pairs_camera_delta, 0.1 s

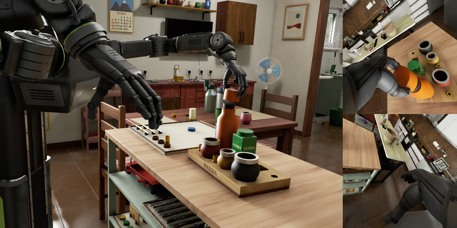R -75 8 474, -2 97 22, 96 8 -28, 81, tips 13 -17 100, 18 95 101, 3 95 102, -10 96 99, -24 93 82. L 229 -85 1133, -15 96 22, -71 -26 66, 52, tips 13 -9 104, 20 -74 105, 5 -73 105, -8 -35 47, -18 -35 43. Base. Camera 426, 4 -98 -21

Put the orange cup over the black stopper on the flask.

R: position x=+0 y=+0 z=+0 rotation rx=+0.0 ry=+0.0 rz=-0.1 thumb thumb_x=+0 thumb_y=+0 thumb_z=+0 index index_x=+0 index_y=+0 index_z=-1 middle middle_x=+0 middle_y=+1 middle_z=+0 ring ring_x=+0 ring_y=-1 ring_z=+0 little little_x=+0 little_y=+0 little_z=+0 | L: position x=-2 y=+5 z=+2 rotation rx=+0.1 ry=+0.4 rz=-0.6 grip=-15 thumb thumb_x=+1 thumb_y=-17 thumb_z=-2 index index_x=-1 index_y=+8 index_z=+0 middle middle_x=+0 middle_y=+10 middle_z=-1 ring ring_x=+0 ring_y=+0 ring_z=+0 little little_x=+0 little_y=+0 little_z=+0 | base forward=+0 left=+0 turn_left=+0.0
